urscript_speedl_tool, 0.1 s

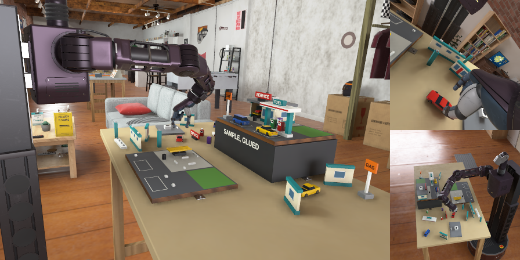R -52 272 1140, 0 100 0, -100 0 -3, 25, tips 13 13 104, 13 66 105, 5 37 63, -8 34 56, -18 33 50. Base. Camera 1187, 1 25 97, 100 -3 0

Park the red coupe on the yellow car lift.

speedl(in_tool([0.000, 0.009, 0.126, 0.00, 0.00, 0.00]), a=5)
rq_move(173)
set_thumb([0.000, 0.000, 0.000])
set_index([0.000, 0.000, 0.000])
set_middle([0.000, 0.000, 0.000])
set_ring([0.000, 0.000, 0.000])
set_little([0.000, 0.000, 0.000])
set_base([0.000, 0.000, 0.00])
